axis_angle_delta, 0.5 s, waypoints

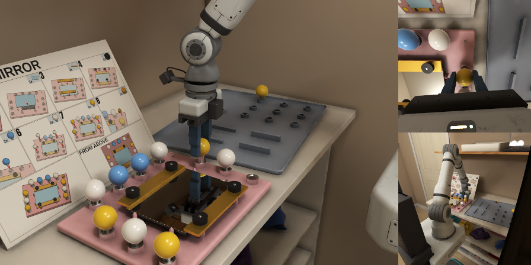R 531 164 66, 0 0 -100, 13 -99 0, 38. Base. Camera 59 841 475, 52 -74 -41, -82 -58 0

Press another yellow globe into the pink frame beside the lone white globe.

position: 0.0 0.0 -1.2; rotation: 0.08 -1.00 0.00 0.1; gripper: 2.8
base: 0.0 0.0 0.0
